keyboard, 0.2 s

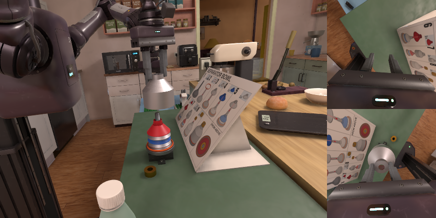R -25 72 530, 0 100 -1, -83 0 -56, 38. L -55 176 812, 0 100 0, 89 0 -45, 40. Base. Camera 1179, -2 32 95, 100 7 0

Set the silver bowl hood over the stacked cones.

R> a7 f14 w11 x7
